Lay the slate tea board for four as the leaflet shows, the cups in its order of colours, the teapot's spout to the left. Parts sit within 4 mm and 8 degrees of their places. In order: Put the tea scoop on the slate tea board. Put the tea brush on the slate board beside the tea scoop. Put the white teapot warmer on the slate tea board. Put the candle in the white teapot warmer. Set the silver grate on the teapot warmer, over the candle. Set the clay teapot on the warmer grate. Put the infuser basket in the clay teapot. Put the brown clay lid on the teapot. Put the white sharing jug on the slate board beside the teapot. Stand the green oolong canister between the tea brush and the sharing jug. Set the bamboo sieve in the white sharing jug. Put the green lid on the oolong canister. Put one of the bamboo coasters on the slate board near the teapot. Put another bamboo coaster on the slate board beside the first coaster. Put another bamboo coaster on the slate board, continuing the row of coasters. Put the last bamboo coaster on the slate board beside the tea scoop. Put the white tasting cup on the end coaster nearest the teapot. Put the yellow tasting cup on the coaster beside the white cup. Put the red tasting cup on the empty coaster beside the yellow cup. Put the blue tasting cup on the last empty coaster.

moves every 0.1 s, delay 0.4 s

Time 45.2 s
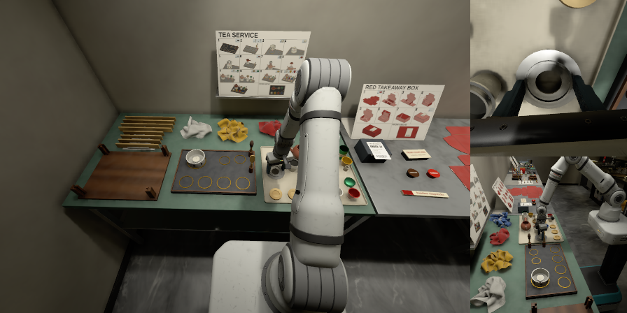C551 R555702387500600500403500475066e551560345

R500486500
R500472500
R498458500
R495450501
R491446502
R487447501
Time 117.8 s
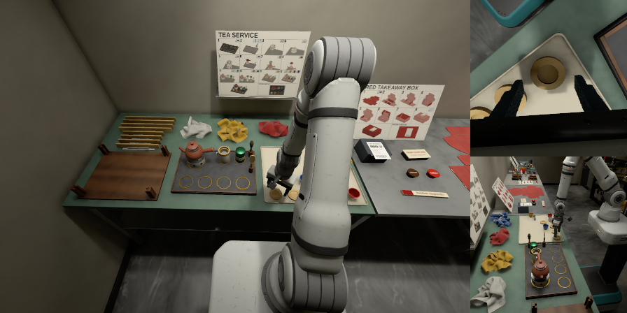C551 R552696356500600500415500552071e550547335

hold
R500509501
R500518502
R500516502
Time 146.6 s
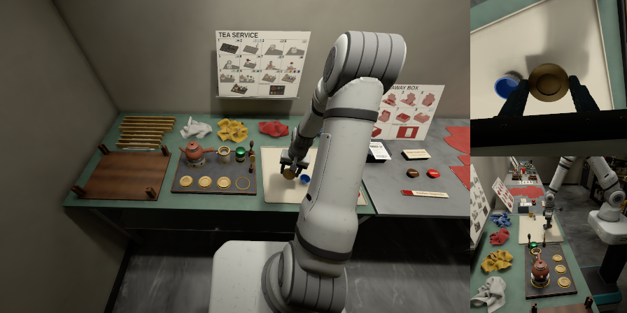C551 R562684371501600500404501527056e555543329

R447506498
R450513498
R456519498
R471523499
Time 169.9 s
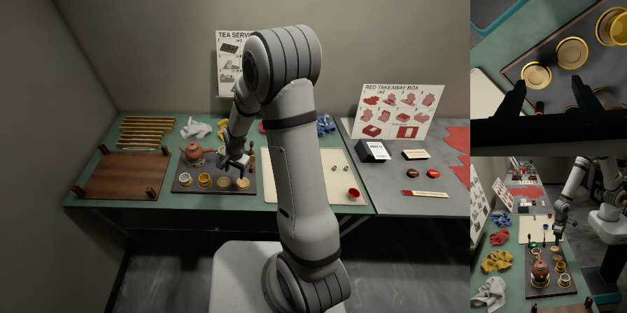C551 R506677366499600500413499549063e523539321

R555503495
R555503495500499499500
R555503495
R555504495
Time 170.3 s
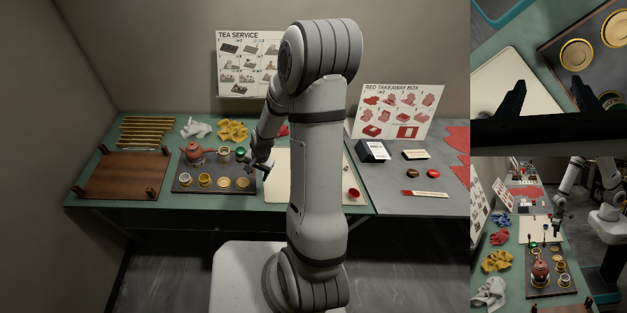C551 R531678364499600500412499548063e536537322

R555504495
R555503495500499499500
R555503495
R555503495
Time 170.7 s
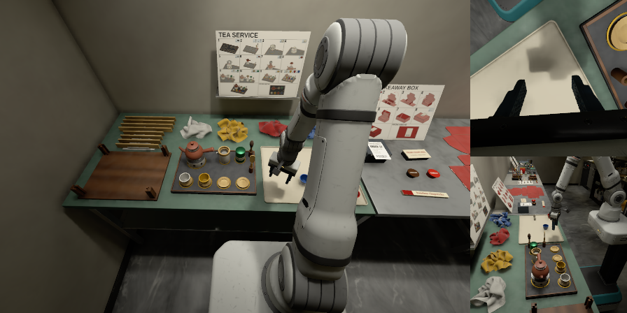C551 R552680362499600500412499547063e551537322

R555503495
R555504496500499499500
R555504496
R556504495500499500500
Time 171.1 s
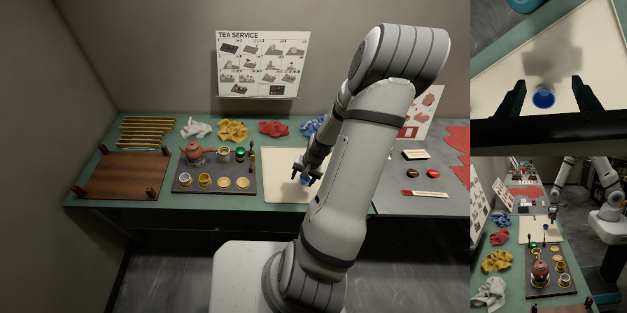C551 R579681359499600500411499546063e565539322

R556505495
R555507495
R553509496500499499500
R550511496
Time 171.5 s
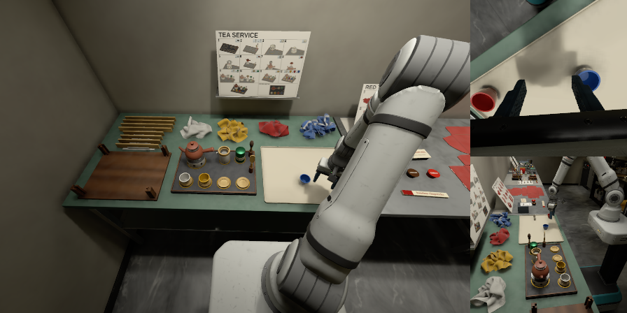C551 R603683357500600500411500545063e579543320

R537514496
R523515497
R510509499
hold
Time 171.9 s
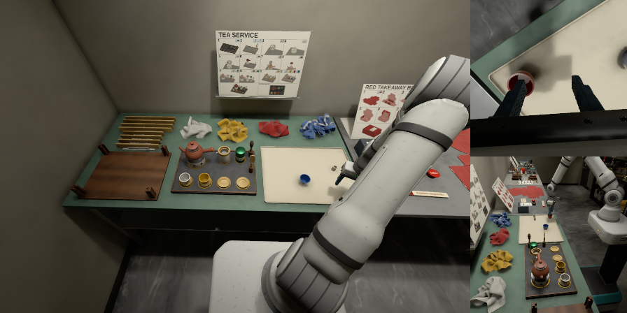C551 R627686355499600500410499544063e593549318

R500500500
hold
R500502501
R499513501500499500500
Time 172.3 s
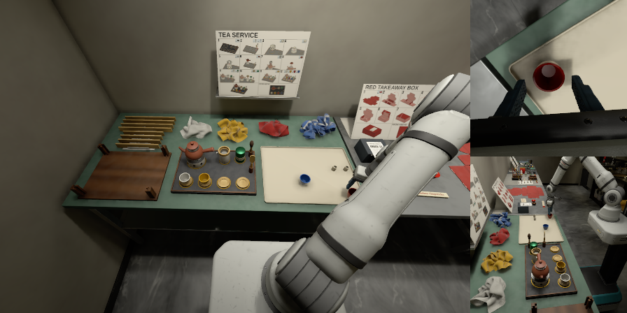C551 R638691354499600500410499544063e601556318

R499523500
R500520500
R500510500
R500503500
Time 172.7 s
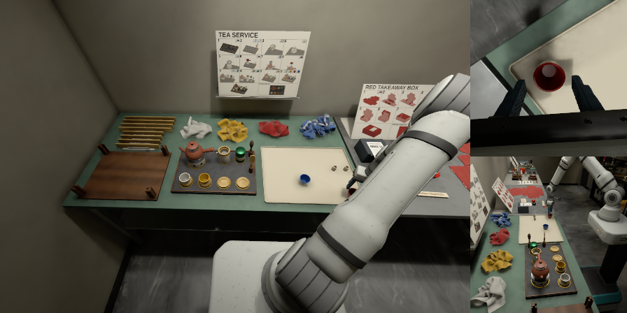C551 R639691354500600500410500544063e601556318

hold
hold
R500500500500500500477
hold
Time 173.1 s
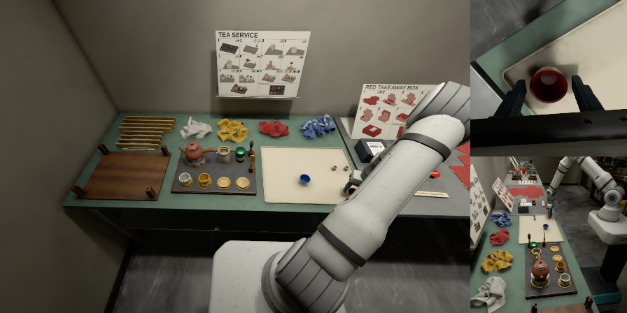C551 R638699354500600500410500543063e603561321

hold
hold
hold
hold
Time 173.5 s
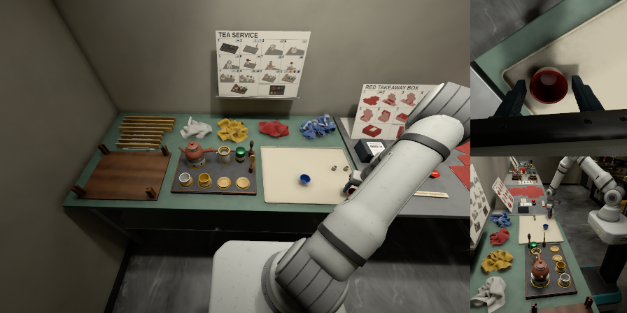C551 R638699354500600500410500543060e604561321

hold
R500500500500500500490
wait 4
R497488500
R491476501
R476472502
R461476504
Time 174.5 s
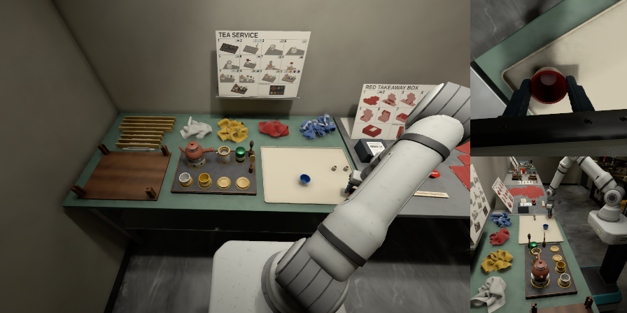C551 R638699354500600500410500543048e604561321

R452483505
R447489505500500500500
R446494505
R445496506
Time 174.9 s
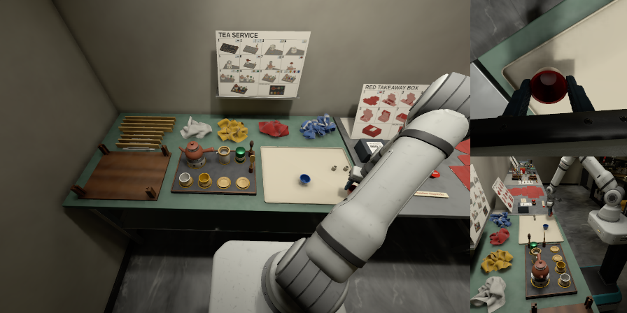C551 R633691355500600500410500543048e598555319

R445498506
R445498506
R446499505
R446499505
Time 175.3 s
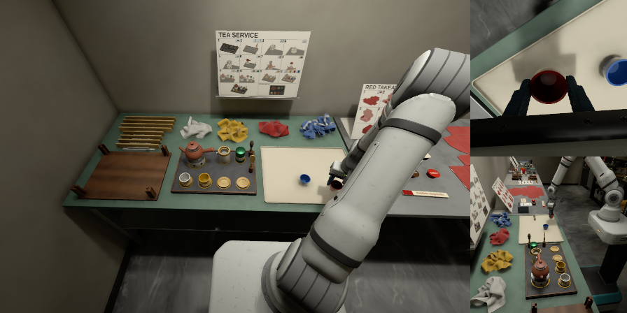C551 R611686357501600500410501543048e584546321

R445499506
R445499506
R445499506
R445499507500500500500
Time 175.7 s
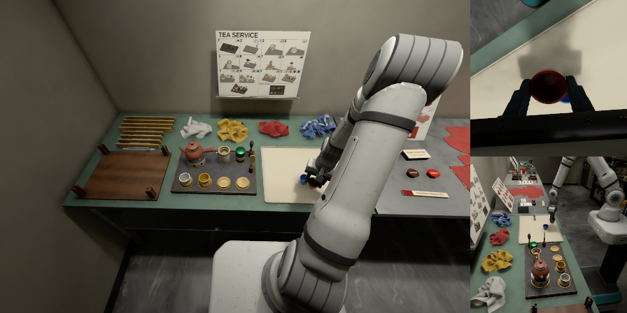C551 R587685359501600500410500543048e571542324

R445499506
R445499506
R445499506
R445499507
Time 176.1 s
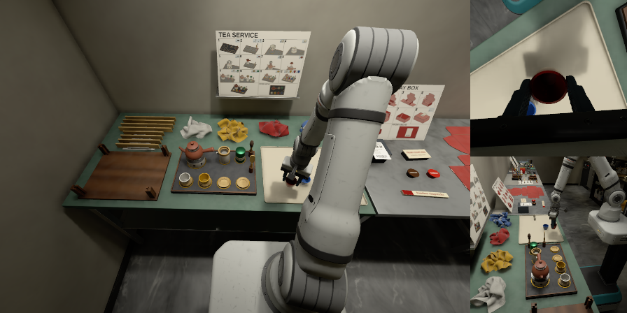C551 R563685361501600500410500543048e556541326

R445499507
R445500507
R445501507
R445502506
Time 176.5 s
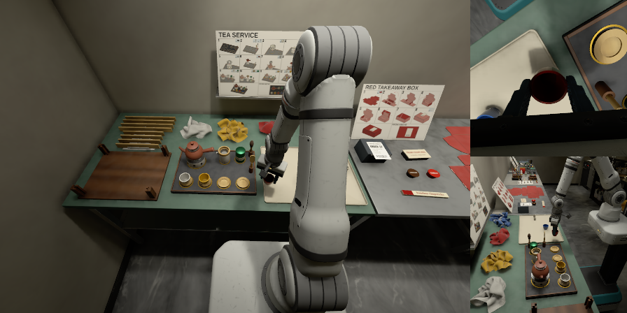C551 R538684364501600500410501543048e540540327

R446505507
R450507507
R462511505
R476513503
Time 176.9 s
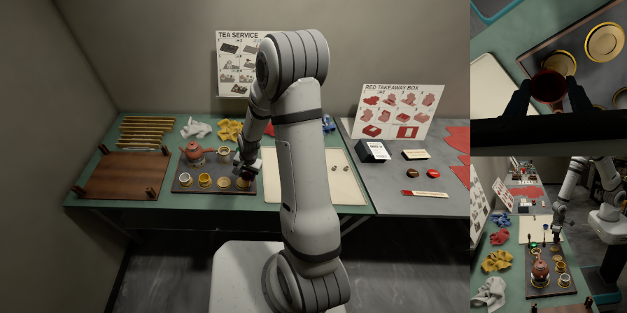C551 R514684366501600500410501543048e525542327

R490509501
R498503500
hold
R500500501
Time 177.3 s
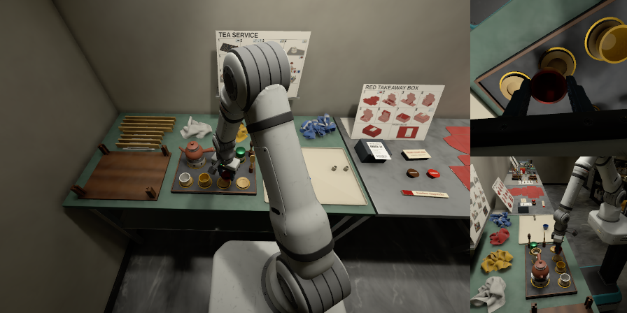C551 R493688368501600500410501543048e513548328

R500501501
R501504501499500500500
R501508501499501501500
R501509501
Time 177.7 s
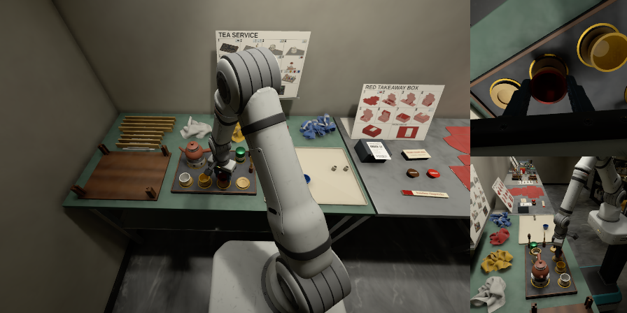C551 R490690368500600500410500543048e510550329

R500507501500500500500
R500504500
R500502499500500500512
hold
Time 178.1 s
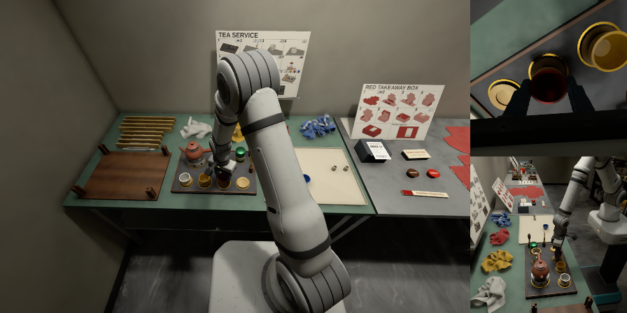C551 R491691369500600499410500543048e510551331

hold
hold
R500500500
hold
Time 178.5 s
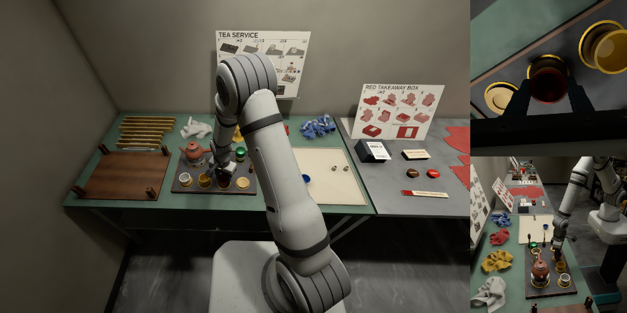C551 R491694369500600499410500544048e510553332

hold
R501485500
R505471500500500500503
R517464500
R530466501
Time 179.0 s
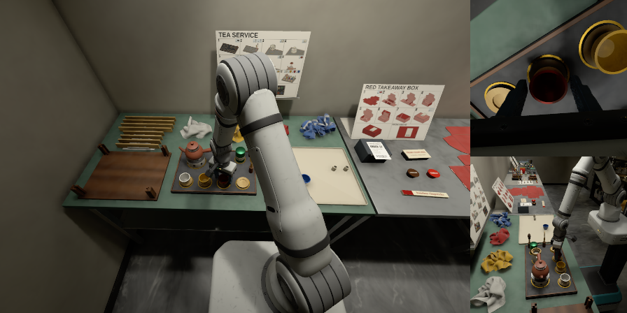C551 R491694369500600499410500544060e510553332

R543476502
R552488501
R555498501
R555503502
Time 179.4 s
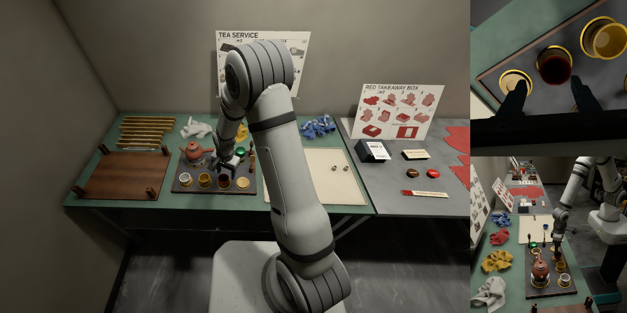C551 R496682369499600499410500544063e514546327

R556505502
R556506501
R556506501
R556506502500499499500
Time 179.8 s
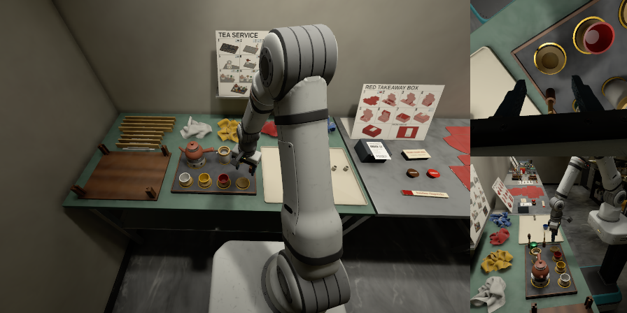C551 R518678370499600499410500544063e528540324

R556506502
R555506502
R555506502501500499500
R556507501
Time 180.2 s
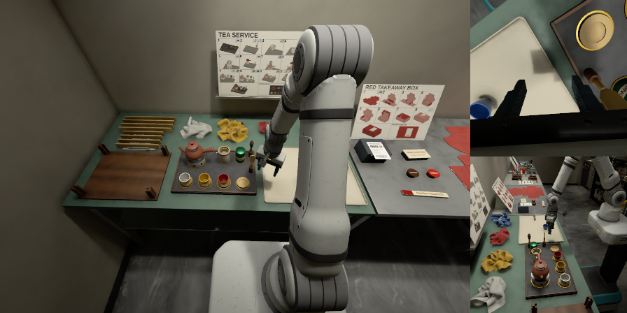C551 R543680371499600499410500544063e542540327

R555510501
R550514502
R536517502
R521517501
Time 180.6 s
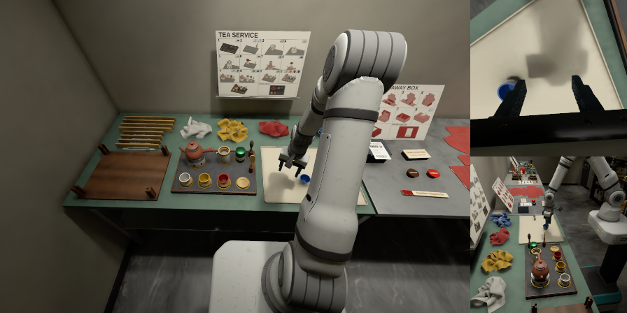C551 R564682372500600500410500543063e556542328

R509511500
hold
hold
hold
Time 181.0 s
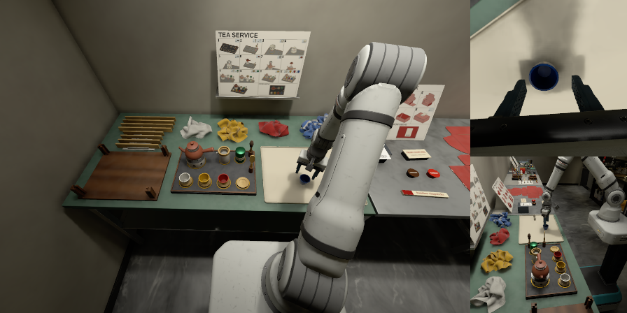C551 R586689373500600500410500543063e569548331

R500513501
R500525500
R500522500
R500510500
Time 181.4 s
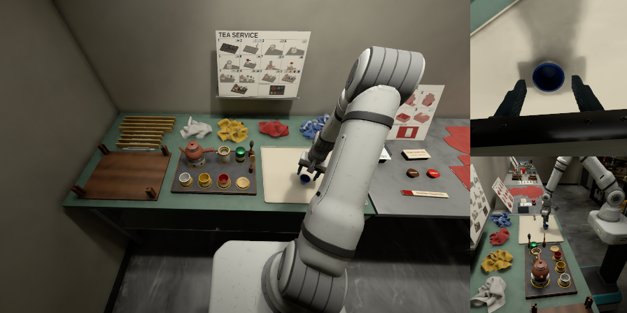C551 R587691373500600500410500543063e571550333

R500502499
hold
R500500500500500500477
R500500500
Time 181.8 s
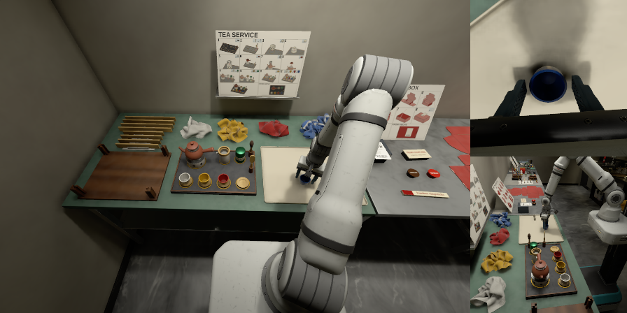C551 R587698373500600500410500543063e573556336

hold
hold
hold
hold
hold
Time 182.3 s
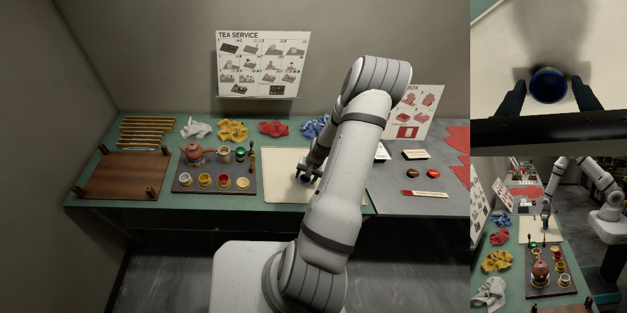C551 R587699373500600500410500543063e573556337

hold
hold
hold
R497489500
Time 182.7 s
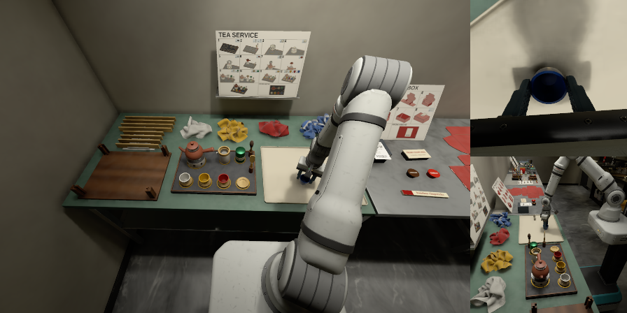C551 R587699373500600500410500543048e573556337

R491479499
R475478498
R460482498
R451487498
R447491497
R446494497
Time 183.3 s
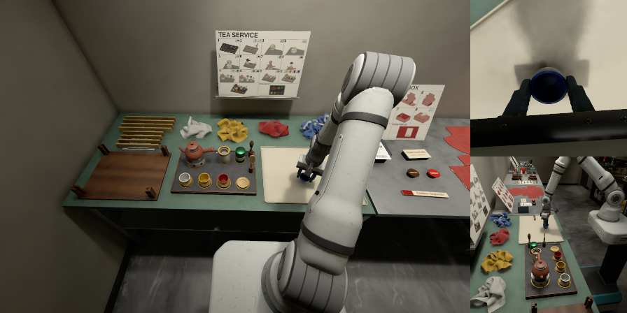C551 R586696373500600500410500543048e571553335

R446495497
R445495497
R445494497
R446494497
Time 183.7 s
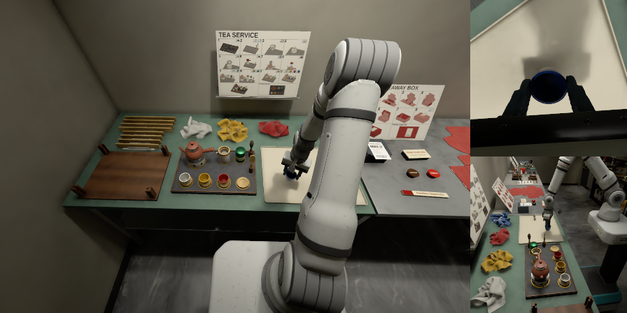C551 R569689372501600500410501543048e557546332

R446496497
R447499498
R451503498
R465509498500501501500
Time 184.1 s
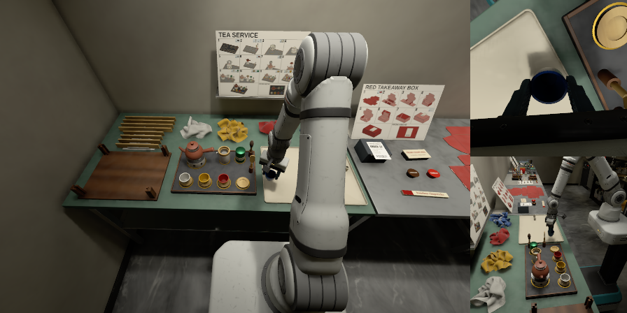C551 R542686370501600500410501543048e542544331

R480514499
R492510500
hold
R500500500
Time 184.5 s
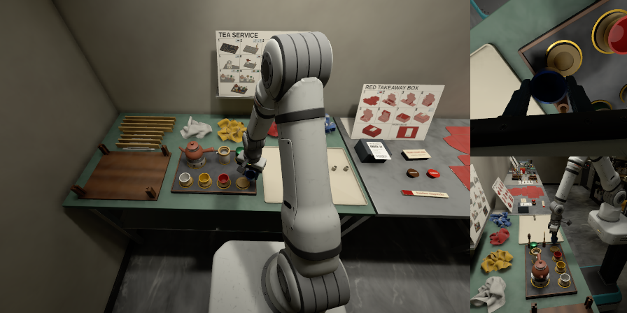C551 R521686369501600500410501543048e528544329

hold
R500501500
R500505500500499500500
R501509501
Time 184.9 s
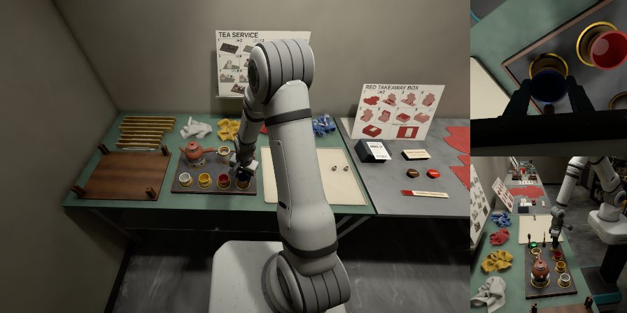C551 R513690368500600500410500544048e524547331

R501509501
R500507500
R500504500
R500502500500500500512
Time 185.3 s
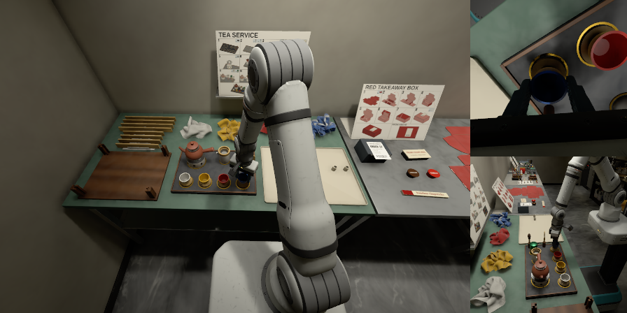C551 R513691368500600500410500543048e524547332

hold
hold
hold
hold
